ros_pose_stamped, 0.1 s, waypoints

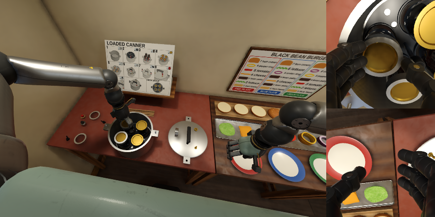R 355 -296 1009, 1 1 -100, 6 100 1, 45, tips 0 -30 145, 23 32 147, 0 32 147, -23 33 147. L 472 289 953, 0 2 -100, -59 -81 -1, 48, tips 0 39 147, 23 -29 147, 0 -27 147, -23 -30 148. Base. Camera 129 12 1588, 59 10 -80, 16 -99 0
right_pose: {position: {x: 0.3553, y: -0.2963, z: 1.0086}, orientation: {x: 0.029, y: 1.000, z: 0.003, w: 0.005}}
right_gripper: {position: 0.0452}
right_thumb: {thumb_x: 0.0000, thumb_y: -0.0305, thumb_z: 0.1453}
right_index: {index_x: 0.0230, index_y: 0.0325, index_z: 0.1469}
right_middle: {middle_x: 0.0000, middle_y: 0.0325, middle_z: 0.1470}
right_ring: {ring_x: -0.0230, ring_y: 0.0325, ring_z: 0.1467}
left_pose: {position: {x: 0.4723, y: 0.2889, z: 0.9531}, orientation: {x: -0.951, y: 0.310, z: 0.001, w: 0.008}}
left_gripper: {position: 0.0484}
left_thumb: {thumb_x: 0.0000, thumb_y: 0.0393, thumb_z: 0.1467}
left_index: {index_x: 0.0230, index_y: -0.0285, index_z: 0.1471}
left_middle: {middle_x: 0.0000, middle_y: -0.0268, middle_z: 0.1468}
left_ring: {ring_x: -0.0230, ring_y: -0.0302, ring_z: 0.1476}
base: {forward: 0.0000, left: 0.0000, turn_left: 0.000}

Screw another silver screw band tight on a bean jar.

right_pose: {position: {x: 0.3544, y: -0.2964, z: 1.0087}, orientation: {x: 0.029, y: 1.000, z: 0.003, w: 0.005}}
right_gripper: {position: 0.0448}
right_thumb: {thumb_x: 0.0000, thumb_y: -0.0305, thumb_z: 0.1452}
right_index: {index_x: 0.0230, index_y: 0.0327, index_z: 0.1471}
right_middle: {middle_x: 0.0000, middle_y: 0.0322, middle_z: 0.1462}
right_ring: {ring_x: -0.0230, ring_y: 0.0332, ring_z: 0.1470}
left_pose: {position: {x: 0.4738, y: 0.2881, z: 0.9528}, orientation: {x: -1.000, y: -0.028, z: 0.004, w: 0.012}}
left_gripper: {position: 0.0379}
left_thumb: {thumb_x: 0.0000, thumb_y: 0.0289, thumb_z: 0.1448}
left_index: {index_x: 0.0230, index_y: -0.0281, index_z: 0.1471}
left_middle: {middle_x: 0.0000, middle_y: -0.0270, middle_z: 0.1469}
left_ring: {ring_x: -0.0230, ring_y: -0.0278, ring_z: 0.1470}
base: {forward: 0.0001, left: 0.0001, turn_left: 0.001}
